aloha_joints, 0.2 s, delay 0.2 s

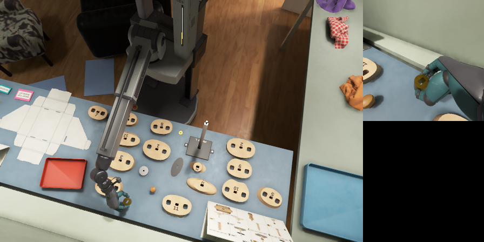R joints -14 79 274 44 -53 -22, 810 340 818, -25 46 -85, 88 47 0, 32, tips 14 22 122, 23 69 123, 5 69 123, -8 28 66, -17 31 57. Torso joints 627. Base. Camera 688 607 2178, -29 -18 -94, -52 85 0
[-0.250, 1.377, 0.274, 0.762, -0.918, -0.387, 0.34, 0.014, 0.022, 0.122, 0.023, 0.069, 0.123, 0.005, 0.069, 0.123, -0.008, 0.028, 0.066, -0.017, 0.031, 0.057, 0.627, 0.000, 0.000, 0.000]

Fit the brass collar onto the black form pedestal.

[-0.374, 1.431, 0.176, 0.517, -0.725, 0.068, 0.18, 0.021, 0.065, 0.101, 0.021, 0.046, 0.116, 0.005, 0.047, 0.113, -0.008, 0.029, 0.064, -0.016, 0.031, 0.057, 0.628, 0.000, 0.000, 0.000]
